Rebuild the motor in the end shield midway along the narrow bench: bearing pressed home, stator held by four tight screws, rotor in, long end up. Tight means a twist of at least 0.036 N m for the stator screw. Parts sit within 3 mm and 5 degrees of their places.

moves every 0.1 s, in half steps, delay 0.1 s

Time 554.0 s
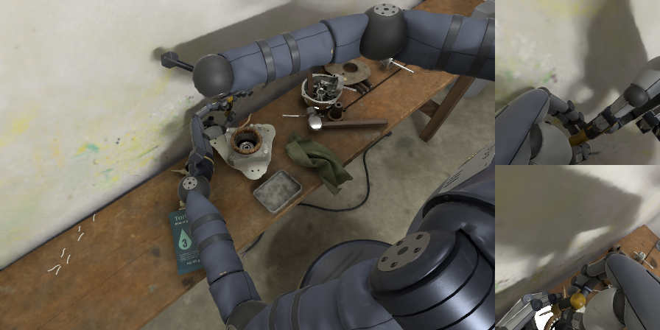C558 R483653389489599509539496592016t515530624i524562625m506560625r490543556l478542551e555603381 L481664389570506572570514430013t515468624i524440626m506440625r490460560l479461554e498662266

Rt500496500i500504500m500505500
Rt500493500i500508500m500509500r500499504l500499503 Lt501488497r500499498l500499498
Rt500496500
Ri500504500r500497504l501498506
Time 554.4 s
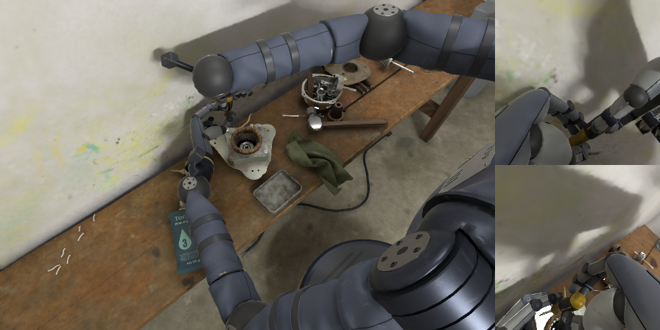C558 R483653389489599509539496592029t515524624i523568625m506568625r490542558l478541553e555603381 L481663389570506572570514430013t515469624i524440626m506440625r490459557l479460552e498662266

Rr500499505 Lr499499499l500499499
Rr500499505l500500503
R500498500r500500504l500500502
R500498500502496499500l500500502
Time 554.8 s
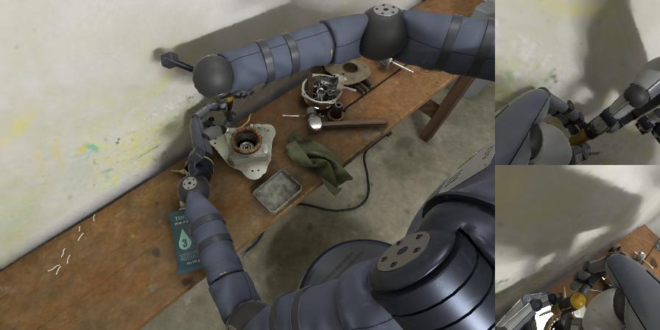C558 R483653389489599509539496592032t515523624i523570625m506571625r490540564l478540558e555603381 L481664389570506572570514430013t515469624i524440626m506440625r490458556l478459551e498662266

R500498500505462496500
R501500497508422492500r500500501e541484571
R504500498511402491500
R506500498511398491500e563500582
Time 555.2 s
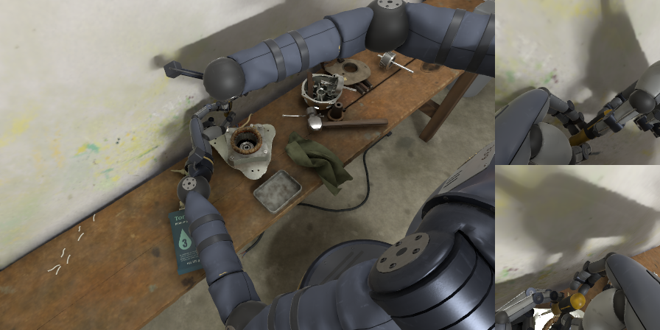C558 R483653388489599510502490600032t515523624i523570625m506571625r490540566l478539559e562601393 L481664389570506572570514430013t515469624i524440626m507440626r490458556l478459551e498662266

R504500498511396489500
R502502499511396489500
R503500501509398492500e571478565
R503498503509398492500
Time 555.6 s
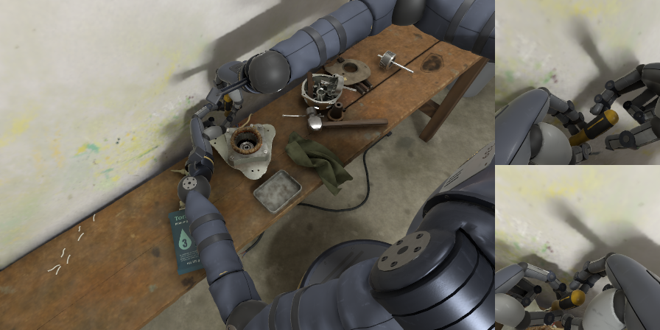C558 R483654388490599510432486572032t515523624i523570625m506571625r490540566l478539559e577599408 L481664389570506572570514430013t515469624i524440626m507440626r490458556l478459551e498662266

R503498503509402492500
R502500504509408492500e543478529
R500500504508416492500
R498498505506428493500
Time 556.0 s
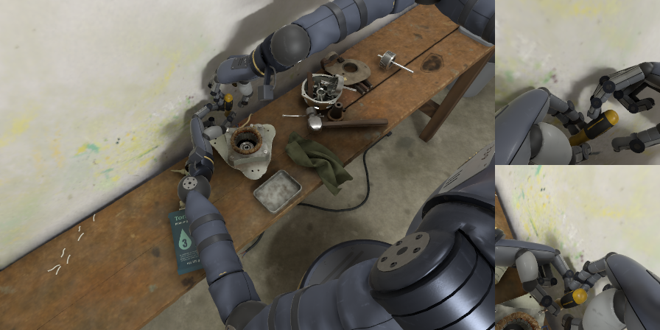C558 R484654388490599511401489509032t515523624i523570625m506571625r490540566l478539559e586595415 L481663389570506572570514430013t515469624i524440626m507440625r490458556l478459551e498662266

R497498503506434493500
R497498503506436493500
R497498503507436495500
R497500503507434495500
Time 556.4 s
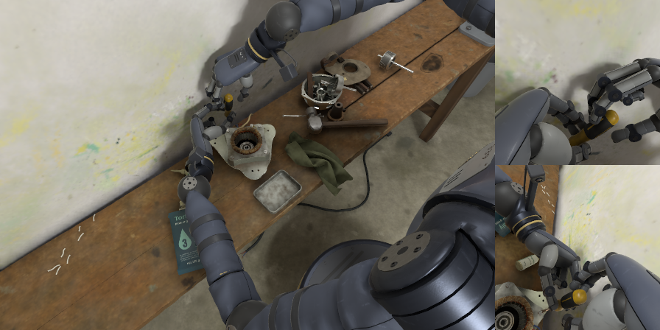C558 R484653389490599510408495460032t515523624i523570625m506571625r490540566l478539559e586597415 L481664389570506572570514430013t515469624i524440626m507440626r490458556l478459551e498662266

R496498502506428493500e467552475
R498500501508420492500
R500502500509418492500
R497500497507446495500
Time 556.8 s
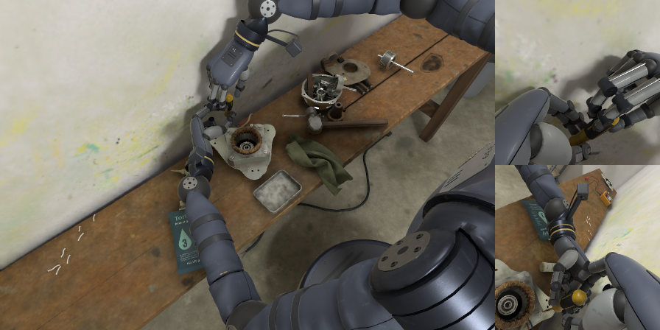C558 R483653390489599509442501418032t515523624i523570625m506571625r490540566l478539559e577604407 L481664389570506572570514430013t515469624i524440626m507440625r490458556l478459551e498662266

R497500493
R498500496
hold
hold
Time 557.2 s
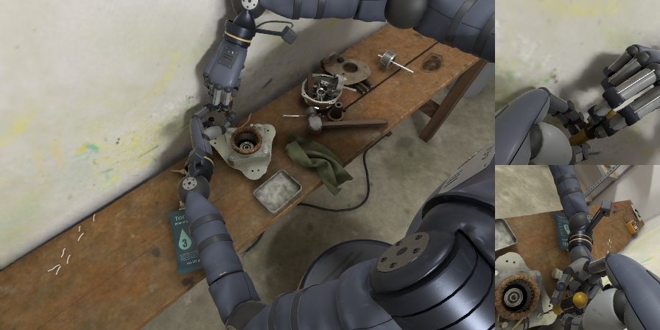C558 R483653389489599510456504410032t515523624i523570625m506571625r490540566l478539559e574604405 L481664389570506572570514430013t515469624i524440626m507440626r490458556l478459551e498662266

hold
R498498501t500502500i500498500m500498500
R498498501t501504500m500499500r500500499
R498498501t500502500m500498500r500501500
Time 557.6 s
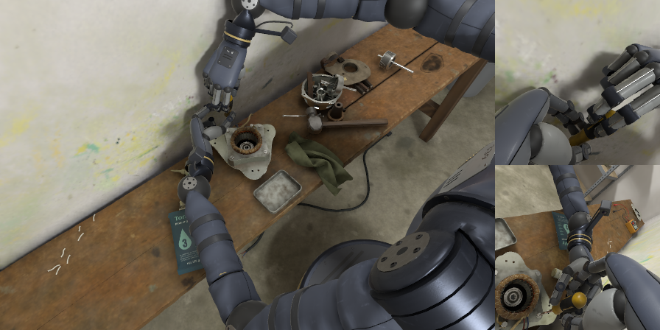C558 R483653389489599510456504410031t515524624i523569625m506570625r490540566l478539559e573604405 L481664389570506572570514430013t515469624i524440626m507440626r490458556l478459551e498662266

Rt500503500i500499500r500500499
Rt500499500r500500501
Rt500503500i500498500r500499500
R500500500i500497500m500497500
Rt500504500i500496500m500496500
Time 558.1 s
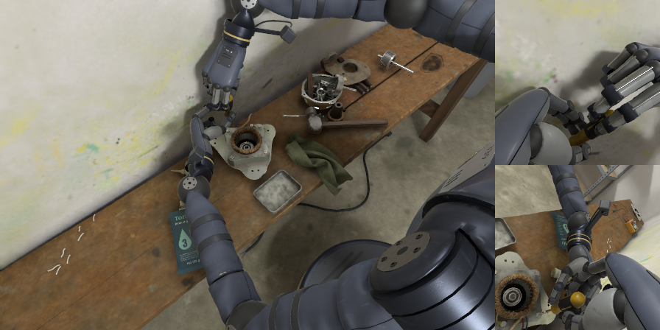C558 R482653389489599510456504410026t515527624i523567625m506568625r490540566l478539559e573604405 L481664389570506572570514430013t515469624i524440626m507440626r490458556l478459551e498662266

Rt500503500i500496500
Rt500503500i500496500m500496500r500501500
Rt500503500i500495500m500496500
Rt500501500i501500500m500496500
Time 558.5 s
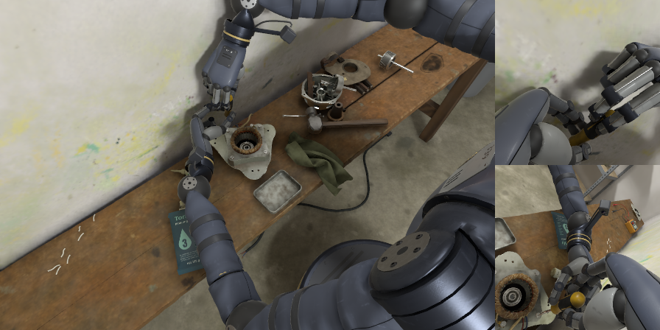C558 R482653389489599510456504410018t515531624i523563626m506564625r490540566l478539559e573604405 L481664389570506572570514430013t515469624i524440626m507440626r490458556l478459551e498662266

Rt500498500i500501500m500496500
Rm500496500
Rt500503500i499497500m501500500
Rt500508499i499495499m500499499r500500498l501500498
Rt500506499i500496499r500500497
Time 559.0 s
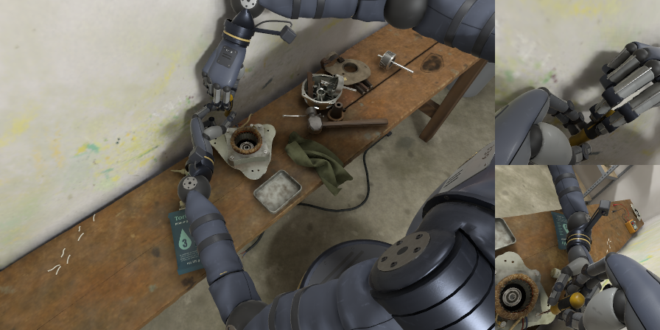C558 R482653389489599510456504410016t515531625i523562626m506561625r490541565l479539559e573604405 L481664389570506572570514430013t515469624i524440626m507440626r490458556l478459551e498662266

Rt500507498i500496499m500497499l501500497 Lt501491497i499505498m500504498r500499500
Rt501507498i500495499r500500497 Lt500497499i500502499m500502499
Rm500497499r500500497l500500498 Lt500501500i500499500m500499500r500501500
Rt501508498i499494498m500496498l500500498 Lt500502500i500498500m500498500r500501500
Rr500500497l500500498 Lt500503500i500496500m500496500
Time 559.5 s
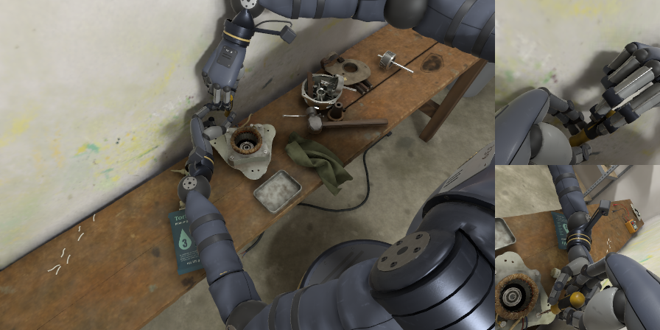C558 R482653389489599510456504410015t515532624i524562626m506561625r490540561l479540556e573604405 L481664389570506572570514430016t515470625i524439625m507439626r490458556l478459551e498662266

Rl501501498 Lt500504500i500496500m500496500
Rt501509498r500501497l500501498 Lt500505500i500493500m500494500r500500503l500500503
Rl500501498 Lt500503500r500501503l500501503
Rm499496499r500501498l500501498 Lr500501507l501502506
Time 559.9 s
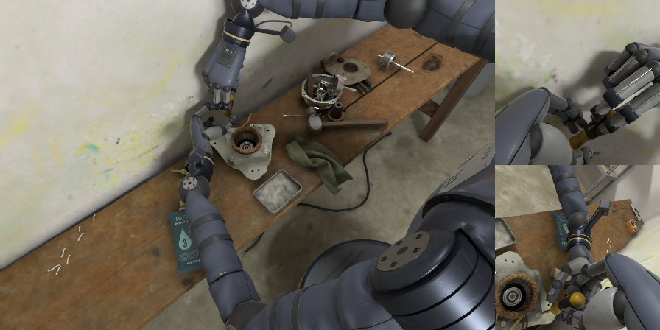C558 R482653389489599510456504410014t515531624i524561625m507560625r490541558l479541553e573604405 L481664389570506572570514430026t515475624i524433625m507433625r490459558l478459552e498662266

Rt501510497 Ll500501503
Rr499501499l500501499
Ri499494498 Lr500500502l500500502
Rt501510497r499501499 Lr500500502
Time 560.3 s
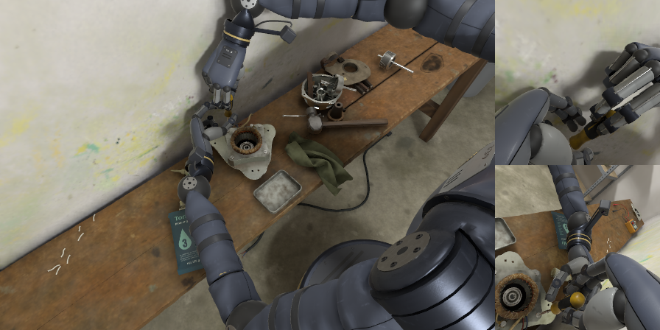C558 R482653389489599510456504410014t515532624i524561625m506560625r490542556l478542551e573604405 L481664389570506572570514430029t515476624i524431625m507431625r490460564l478460558e498662266

R502500499t501511497r500501499 Lr500500502
R504500498498506501500 Ll501500502
R504500500497536503500 Lr500500501
R503500503494568507500i499493498m500495498e557480547
R506502504491580508500
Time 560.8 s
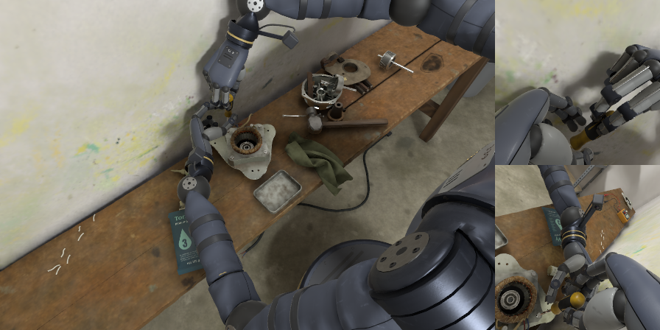C558 R483653389489599511434501425014t515532624i524561625m506560625r490543556l478542551e580603410 L481664389570506572570514430029t515476624i524431625m507431625r490460566l479460559e498662266

R505502502491574508500
R504502498492568508500
R503504497492566506500e518478512 Le500498500
R503502497492566506500e509500505
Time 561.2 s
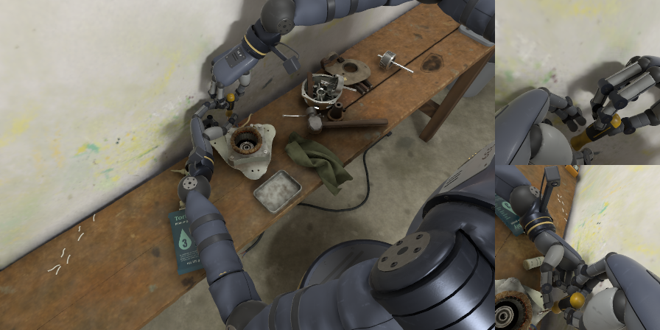C558 R484653389489599510406493467014t515532624i524561625m506560625r490543556l478542551e587597415 L481663389570506572570514430029t515476624i524431625m507431625r490460566l479460559e498662266

R502502499492568508500
R500502500492572508500
R499502498491582508500
R498502496489594509500e458516472
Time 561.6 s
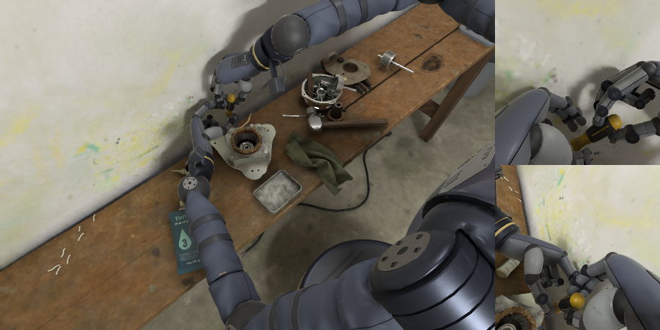C558 R484653389489599510403487521014t515532624i524561625m506560625r490543556l478542551e586599414 L481663389570506572570514430029t515476624i524431625m507431625r490460566l479460559e498662266

R496502495489604509500t503512497m500496499
R495502498489608509500
R497502497489612509500e420520430
R497502497489610509500
